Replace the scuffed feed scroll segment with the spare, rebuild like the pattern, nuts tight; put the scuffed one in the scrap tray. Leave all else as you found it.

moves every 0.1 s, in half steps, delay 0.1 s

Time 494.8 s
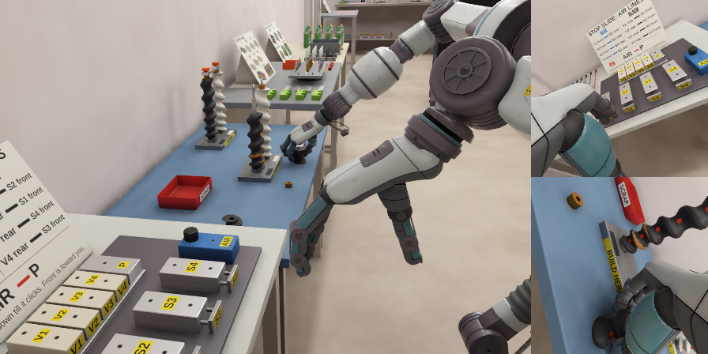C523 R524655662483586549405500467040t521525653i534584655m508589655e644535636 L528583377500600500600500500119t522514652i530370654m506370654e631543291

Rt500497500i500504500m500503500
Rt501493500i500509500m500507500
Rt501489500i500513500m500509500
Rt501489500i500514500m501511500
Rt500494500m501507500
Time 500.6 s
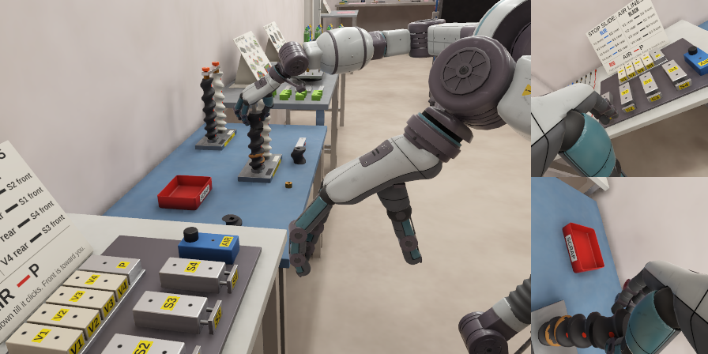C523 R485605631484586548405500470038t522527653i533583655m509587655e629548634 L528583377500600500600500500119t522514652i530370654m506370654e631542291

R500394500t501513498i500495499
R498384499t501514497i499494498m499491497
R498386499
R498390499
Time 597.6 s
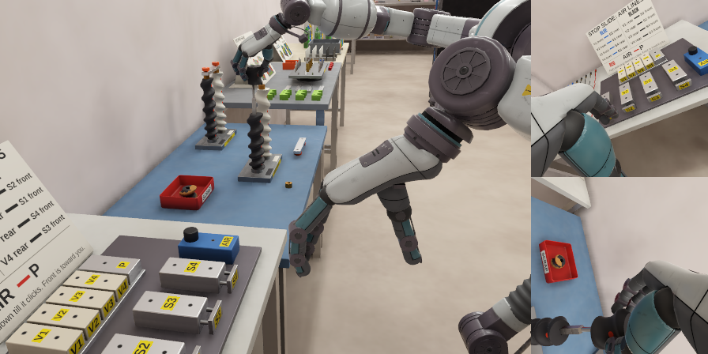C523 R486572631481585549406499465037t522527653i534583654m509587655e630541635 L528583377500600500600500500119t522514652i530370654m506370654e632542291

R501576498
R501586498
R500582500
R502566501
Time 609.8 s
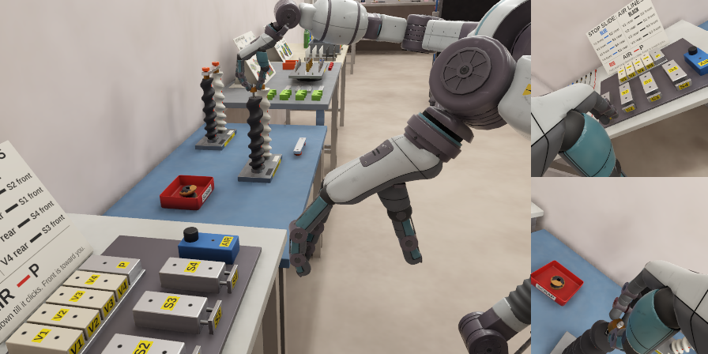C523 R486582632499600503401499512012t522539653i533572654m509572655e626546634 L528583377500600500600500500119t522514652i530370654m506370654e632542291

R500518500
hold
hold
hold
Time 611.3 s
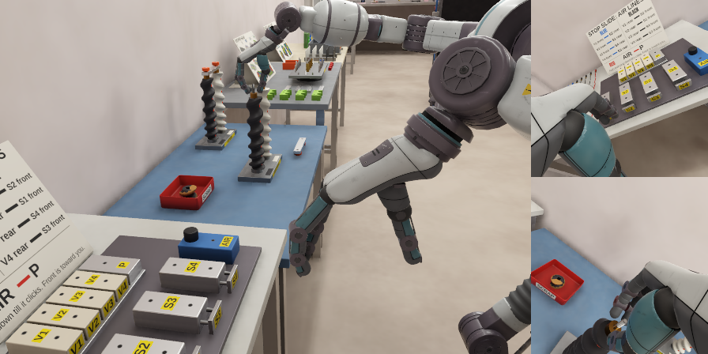C523 R486581632499600503401498512022t522534653i534577654m509577655e626546634 L528583377500600500600500500119t522514652i530370654m506370654e632542291

R500436500t500494500m500508500e485492498
R500452500t500498500m500503500
R500474500
Rt500501500
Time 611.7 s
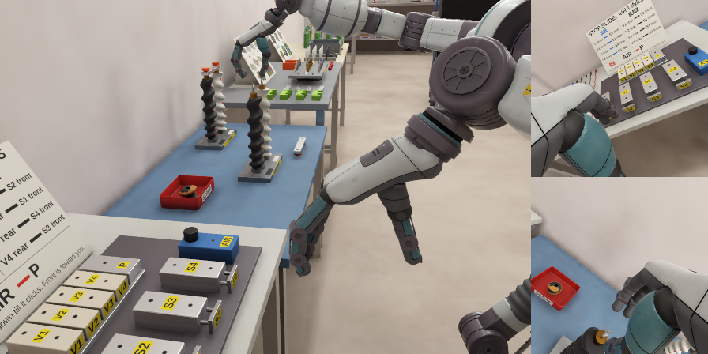C523 R487567632498600503401498512043t521526653i534589654m509589654e623544634 L528583377500600500600500500119t522514652i530370654m506370654e632542291

hold
hold
Rt500499500i500502501m500499500
Rt500491502i498512503m499490496
Rt500476502i495527502m498470472
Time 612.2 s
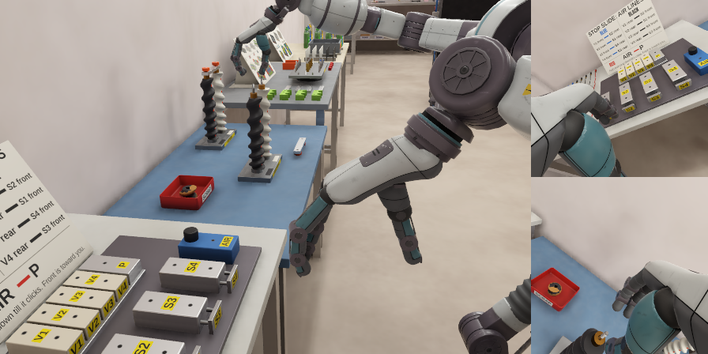C523 R487567632499600503401498512045t521524654i533593656m509587653e622544634 L528583377500600500600500500119t522514652i530370654m506370654e632542291

Rt500466500i493533499m499469454
Rt500470497i490527496m500480453
Rm501494471
Rm501497487
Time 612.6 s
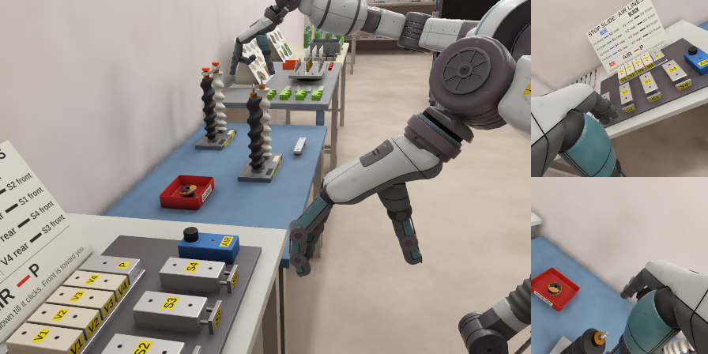C523 R487567632499600503401498512082t521489653i523627654m508555601e622544634 L528583377500600500600500500119t522514652i530370654m506370654e632542291

Rt500497499m501499492
hold
hold
R524500507t500506502i499492502
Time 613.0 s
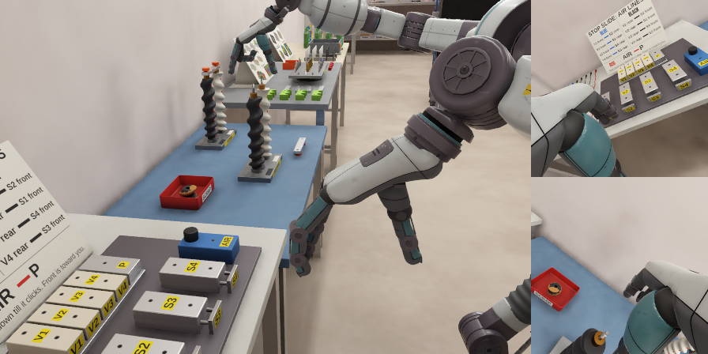C523 R487567632499600503401498512085t521486652i522629653m509554594e622544634 L528583377500600500600500500119t522514652i530370654m506370654e632542291

R552500514500502500500t500510502i499488502
R583498525t500512501i500486501
R603500530498502499500t500512500i500488500
R611506536t500509500i500490500
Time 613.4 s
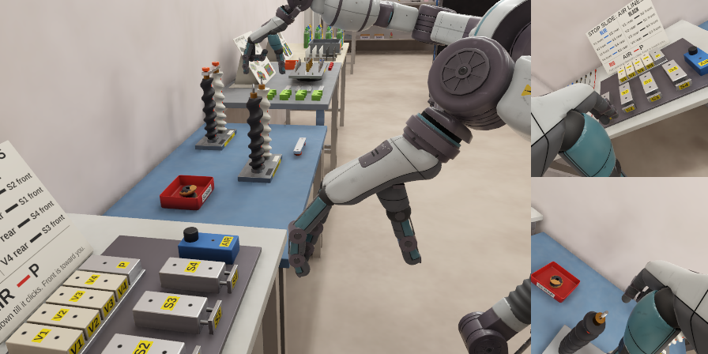C523 R499567636499600503401498513066t522498654i521615655m509554593e633539635 L528583377500600500600500500119t522514652i530370654m506370654e632542291

R606518541497502501500t500509500i500490499e613430492
R595534548497504501500t500510500i501490493
R585548556t500509496i502490487
R571564562497502498500t501510490i503491483
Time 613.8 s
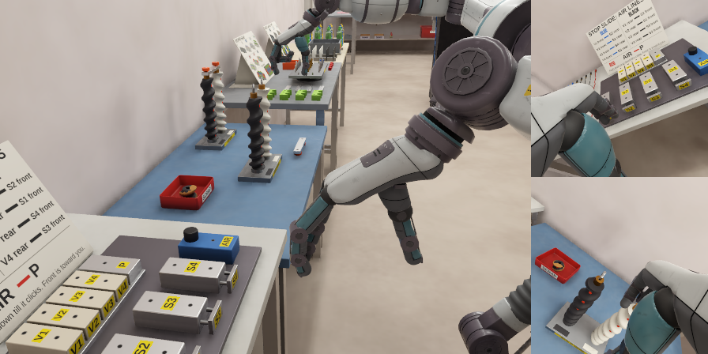C523 R522574646498600503401498515044t522511653i523599647m509554593e662522633 L528583377500600500600500500119t522514652i530370654m506370654e632542291

R555574564497502498500t502509485i502491487
R534586566498504499500t502508486i501496494
R519592567t501505490i500496499
R508596562t500506494i500498500
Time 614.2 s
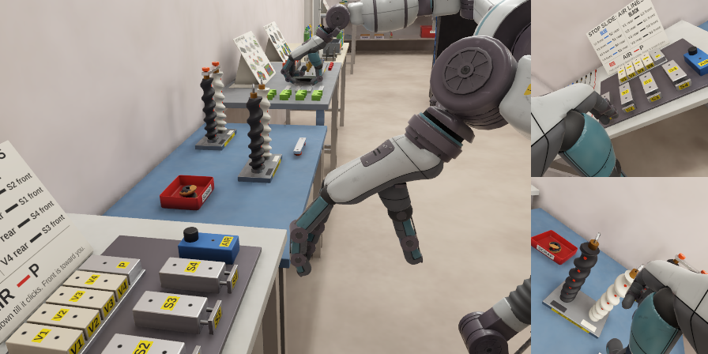C523 R530591660499600501401499517029t524522636i525591635m509554593e666520632 L528583377500600500600500500119t522514652i530370654m506370654e632542291

R502596561501502498500
R499596562501504498500
R496596562t500502500
R497594561500502500500t500498502i500499500
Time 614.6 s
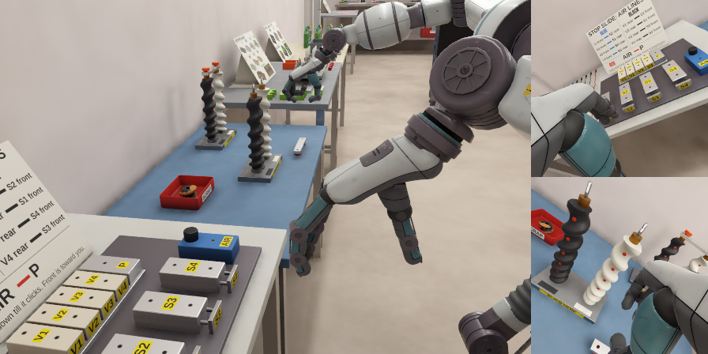C523 R530609672500600501402500519025t524526633i525589635m509554593e661524634 L528583377500600500600500500119t522514652i530370654m506370654e632542291

R497596561500502500500t501502500i501494498m500500497
R499596562t500501499i500499500m499500500
R499596562502504501500i500501500
R497592561m500500501
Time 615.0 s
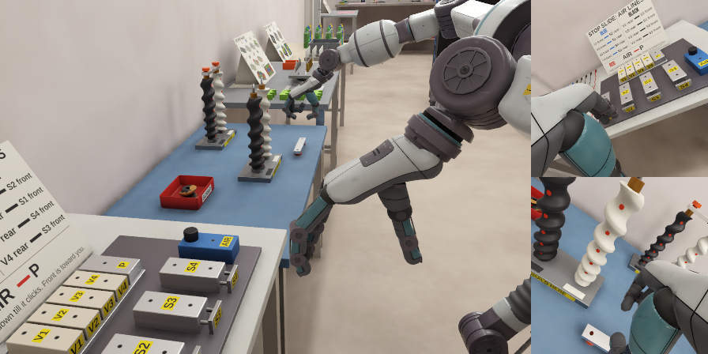C523 R530632686500600500402500520022t524528633i525587635m508554593e648535636 L528583377500600500600500500119t522514652i530370654m506370654e632542291

R497588556
R499572546
R500554532
R499526518502502501500
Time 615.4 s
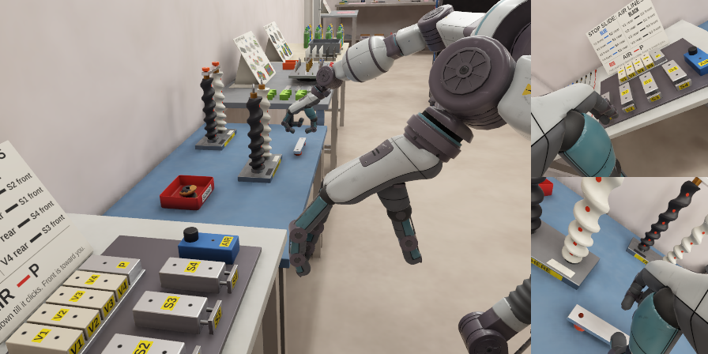C523 R529647696500600500402500521023t524528633i525588635m509554593e638543635 L528583377500600500600500500119t522514652i530370654m506370654e632542291

hold
hold
hold
R500518500
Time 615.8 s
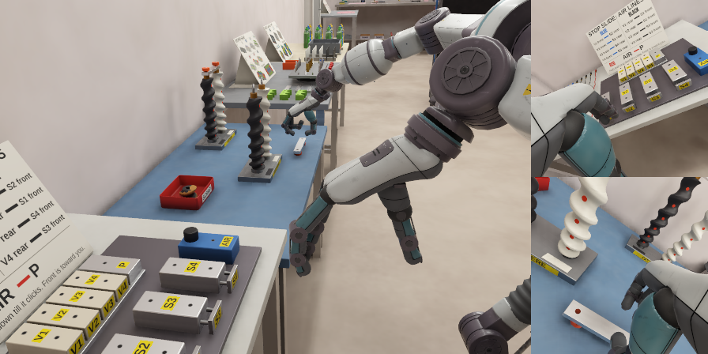C523 R529648697500600500402500522023t524528633i525588635m509554593e637544635 L528583377500600500600500500119t522514652i530370654m506370654e632542291

R499536502
R500546500
R500544500500502500500
R502538501
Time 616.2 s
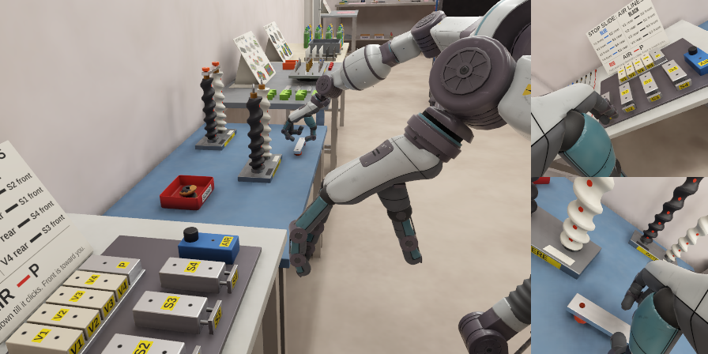C523 R529656697500600500402500522023t524528633i525588635m509554593e634547635 L528583377500600500600500500119t522514652i530370654m506370654e632542291

R501532498
R500518500
hold
hold
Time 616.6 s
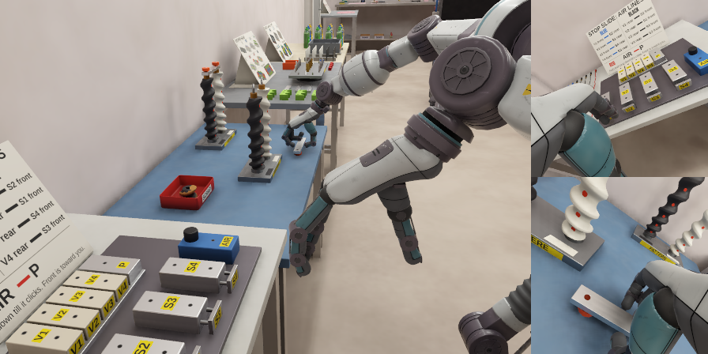C523 R529661697500600500403500522023t524528633i525588635m509554593e632550635 L528583377500600500600500500119t522514652i530370654m506370654e632542291

hold
Rt500503500i500497500
R500502500t500505500i500495500
hold
Ri500495500
Rt500502500i500495500
